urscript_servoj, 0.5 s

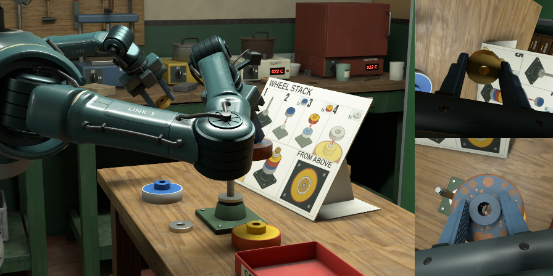R joints 77 43 -64 118 -117 82 43, 497 -101 221, 53 28 -80, 47 -88 0, 40. L joints 91 76 -82 125 -119 81 139, 478 345 217, 59 17 -79, 80 -8 59, 40. Torso joints 379. Base. Camera -119 -1277 513, 40 89 -22, 91 -41 0
servoj([1.3430, 0.7439, -1.1217, 2.0664, -2.0337, 1.4339, 0.7501]) # right
rq_move(163) # right
servoj([1.5920, 1.3185, -1.4241, 2.1775, -2.0737, 1.4182, 2.4191]) # left
rq_move(162) # left
set_torso([0.379])
set_base([0.000, 0.000, 0.0000])

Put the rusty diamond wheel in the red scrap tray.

servoj([1.2123, 1.1098, -1.0482, 2.1916, -2.0513, 1.3648, 0.8084]) # right
rq_move(186) # right
servoj([1.5922, 1.3193, -1.4238, 2.1790, -2.0745, 1.4193, 2.4201]) # left
rq_move(254) # left
set_base([0.000, 0.000, 0.0002])
